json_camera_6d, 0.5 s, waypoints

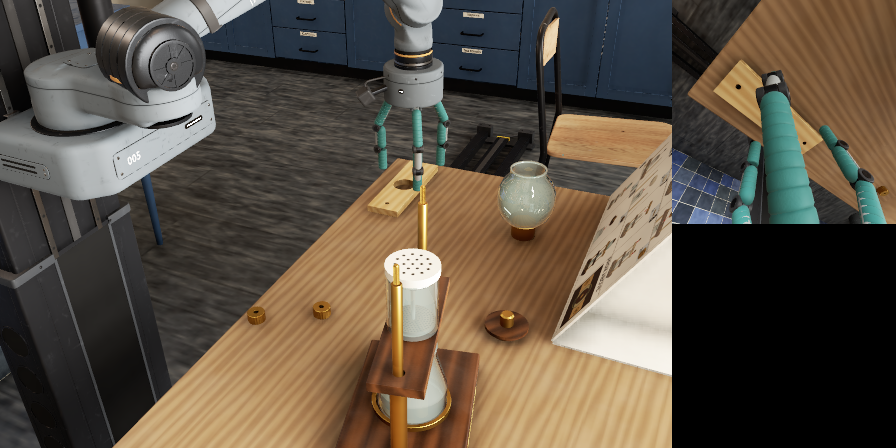R 140 -96 1282, 6 86 51, 87 21 -44, 106. Camera 638, -6 -85 -52
{"arm": {"position": [0.140, -0.096, 1.282], "rotation": [0.482, -0.474, 0.737, 0.874, 0.205, -0.440], "gripper": 0.106}}

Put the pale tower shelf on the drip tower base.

{"arm": {"position": [0.138, -0.073, 1.299], "rotation": [0.475, -0.477, 0.740, 0.878, 0.200, -0.434], "gripper": 0.106}}
